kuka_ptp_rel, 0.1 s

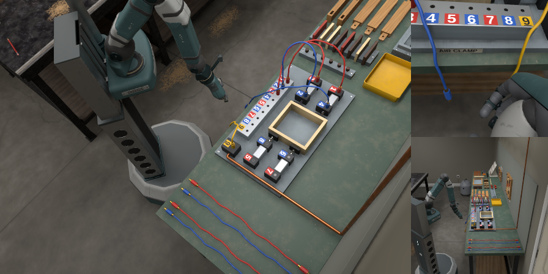R joints 22 34 142 -15 73, 409 -103 867, 30 50 -81, 9 -86 -50, 15, tips 17 26 106, 17 68 108, 6 43 75. Torso joints 694. Base. Camera 326 -1014 2100, -3 50 -87, 96 -22 -16

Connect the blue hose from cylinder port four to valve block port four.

PTP_REL {A1 -0.17, A2 5.48, A3 -0.39, A4 -7.50, A5 -0.01}
GRIP(14.8)
